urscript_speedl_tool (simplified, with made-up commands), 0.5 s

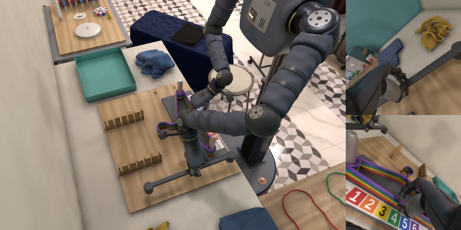R 119 1028 855, -7 100 -1, -93 -7 -36, 20, tips 15 29 124, 24 64 125, 6 65 126, -10 40 65, -22 40 59. L 74 1001 547, 0 100 0, -37 0 93, 13, tips 15 -33 123, 23 -61 125, 6 -61 125, -10 -42 56, -22 -42 51. Base. Camera 1111, 0 77 64, 100 0 0

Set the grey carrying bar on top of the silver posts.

right: speedl(in_tool([-0.057, 0.033, -0.164, 0.05, 0.00, -0.05]), a=5)
right: rq_move(157)
right: set_thumb([0.000, -0.018, 0.000])
right: set_index([-0.002, 0.018, 0.000])
right: set_middle([0.000, 0.017, -0.001])
right: set_ring([0.000, 0.000, 0.000])
right: set_little([0.002, 0.000, 0.002])
left: speedl(in_tool([0.033, 0.029, -0.209, 0.00, 0.01, 0.16]), a=5)
left: rq_move(255)
left: set_thumb([0.000, 0.000, 0.000])
left: set_index([0.000, 0.000, 0.000])
left: set_middle([0.000, 0.000, 0.000])
left: set_ring([0.000, 0.000, 0.000])
left: set_little([0.000, 0.000, 0.000])
set_base([0.000, 0.000, 0.000])
